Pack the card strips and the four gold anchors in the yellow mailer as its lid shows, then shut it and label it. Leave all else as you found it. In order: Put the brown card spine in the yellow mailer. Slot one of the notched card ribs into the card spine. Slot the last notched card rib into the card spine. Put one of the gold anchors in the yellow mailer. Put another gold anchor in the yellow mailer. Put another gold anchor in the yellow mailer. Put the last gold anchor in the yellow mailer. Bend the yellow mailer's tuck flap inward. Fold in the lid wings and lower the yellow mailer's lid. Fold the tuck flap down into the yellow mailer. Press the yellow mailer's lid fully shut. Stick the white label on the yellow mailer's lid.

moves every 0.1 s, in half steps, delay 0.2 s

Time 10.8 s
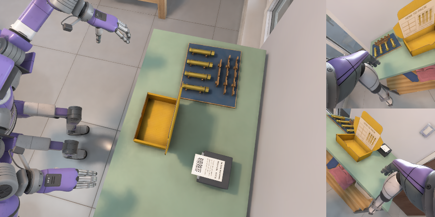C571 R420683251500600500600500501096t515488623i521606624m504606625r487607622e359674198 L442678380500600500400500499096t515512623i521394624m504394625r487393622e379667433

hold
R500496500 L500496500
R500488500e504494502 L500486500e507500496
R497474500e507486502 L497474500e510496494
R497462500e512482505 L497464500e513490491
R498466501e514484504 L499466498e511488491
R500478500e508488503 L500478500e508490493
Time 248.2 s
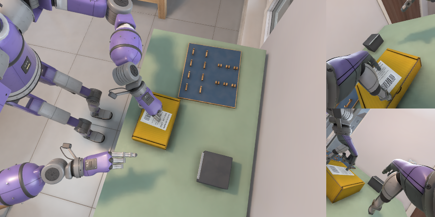C571 R456695266566575510574433511072t515488623i515606624m507544574r490540566e336664236 L479707312503600497426504567057t515508623i515416626m507456575r490460566e449664405

L503460574488522492500t500499501i500487498
L504464578486522493500
L504462578485522492500
L503462577487522491500e464464592
L504464575488524492500i500499500
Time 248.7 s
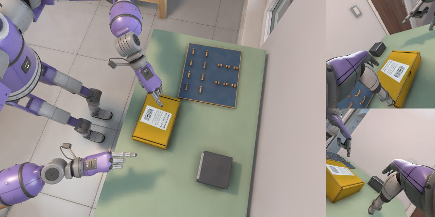C571 R456694266566574510574433511072t515488623i515606624m507544574r490540566e336664236 L480695330510598485440518578071t515512623i515395624m507456575r490460566e446659427

L506464577488524492500
L504466575488522492500
L502470567489520494500
L503476553493516495500
L502486530495508497500
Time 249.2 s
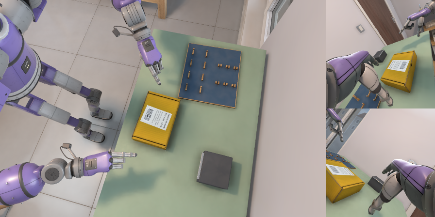C571 R456694266566574510574433511072t515488623i515606624m507544574r490540566e336664236 L482686349513595472458531585071t515512623i515396624m507456575r490460566e435650449

hold
L500502500
hold
hold
hold
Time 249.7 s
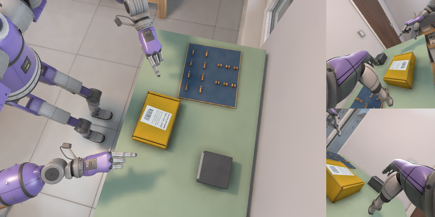C571 R456695266566574510574433511072t515488623i515606624m507544574r490540566e336664236 L482683354514594468463535586071t515512623i515396624m507456575r490460566e430647455

hold
hold
hold
hold
hold
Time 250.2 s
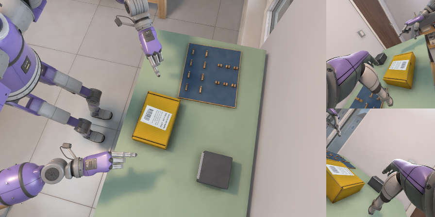C571 R456694266566574510574433511072t515488623i515606624m507544574r490540566e336664236 L482683354514594468463535586071t515512623i515396624m507456575r490460566e430647455

done
